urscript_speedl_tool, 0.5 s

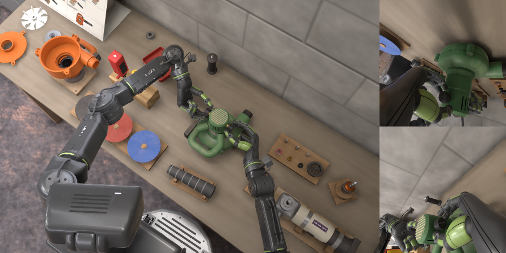R 84 1218 452, -76 1 65, 61 34 71, 33, tips 15 23 124, 24 71 126, 6 71 125, -10 40 66, -21 39 59. L 0 1217 522, 76 0 -65, 41 -78 47, 33, tips 15 -23 125, 24 -71 126, 6 -71 125, -10 -41 66, -21 -40 59. Base. Camera 1363, -5 93 36, 100 5 0

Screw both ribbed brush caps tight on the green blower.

speedl(in_tool([0.000, 0.003, -0.001, 0.00, 0.00, 0.00]), a=5) # right
rq_move(167) # right
set_thumb([0.000, 0.000, 0.000]) # right
set_index([0.000, 0.000, 0.000]) # right
set_middle([0.000, 0.000, 0.000]) # right
set_ring([0.000, 0.000, 0.000]) # right
set_little([0.000, 0.000, 0.000]) # right
speedl(in_tool([0.000, 0.000, 0.000, 0.00, 0.00, 0.00]), a=5) # left
rq_move(168) # left
set_thumb([0.000, 0.000, 0.000]) # left
set_index([0.000, 0.000, 0.000]) # left
set_middle([0.000, 0.000, 0.000]) # left
set_ring([0.000, 0.000, 0.000]) # left
set_little([0.000, 0.000, 0.000]) # left
set_base([0.000, 0.000, 0.000])
